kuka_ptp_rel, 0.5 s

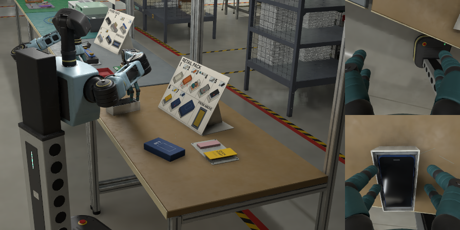R joints 103 -15 -107 54 112 -82 164, 475 125 76, 0 0 -100, -15 -99 0, 78, tips 19 -47 131, 19 47 131, -19 47 131, -19 -47 131. L joints -37 87 66 123 104 -115 123, 331 387 197, 0 0 -100, 0 -100 0, 112, tips 19 66 131, 19 -66 131, -19 -66 131, -19 66 131. Torso joints 594. Base. Camera -1027 -1796 962, 64 67 -38, 73 -68 1

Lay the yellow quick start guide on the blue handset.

R: PTP_REL {A1 6.23, A2 26.09, A3 -2.71, A4 29.97, A5 -1.05, A6 3.82, A7 4.23}
R: GRIP(80.0)
R: SET_thumb({thumb_x 0.0, thumb_y -1.2, thumb_z 0.0})
R: SET_index({index_x 0.0, index_y 1.3, index_z 0.0})
R: SET_middle({middle_x 0.0, middle_y 1.2, middle_z 0.0})
L: PTP_REL {A1 -0.01, A2 -0.05, A3 -0.01, A4 -0.06, A5 -0.05, A6 0.00, A7 -0.10}
